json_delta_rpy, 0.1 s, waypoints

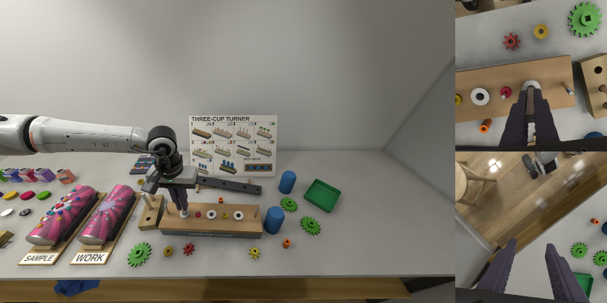R 267 -350 328, 0 0 -100, 61 79 0, 45. L 417 213 114, -1 0 -100, -12 99 0, 9. Base. Head 10 38. Camera 155 14 572, 78 13 -61, 17 -99 0

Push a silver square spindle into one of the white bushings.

{"right": {"position": {"x": -0.3, "y": -0.2, "z": -0.3}, "rotation": {"roll": 0.0, "pitch": 0.2, "yaw": 0.0}}, "left": {"position": {"x": 0.0, "y": 0.0, "z": -1.7}, "rotation": {"roll": -0.1, "pitch": -0.4, "yaw": -0.1}, "grip": 0.00}, "head": {"pan": -0.1, "tilt": 0.0}}
